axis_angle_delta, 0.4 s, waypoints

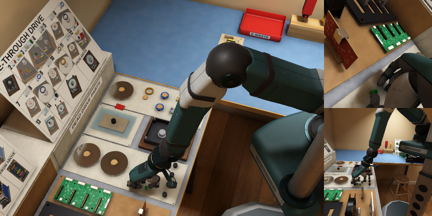R 211 483 7, -4 -13 -99, 32 94 -14, 9, tips 18 30 106, 18 64 108, 6 44 74. Base. Camera -340 606 1145, 59 -19 -79, -31 -95 0

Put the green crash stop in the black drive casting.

position: 0.0 0.0 0.0; rotation: -0.41 -0.80 -0.45 0.1; gripper: 0.0; thumb: 0.0 0.5 0.0; index: 0.1 -0.8 0.0; middle: 0.0 0.0 -0.1
base: 0.0 0.0 0.0
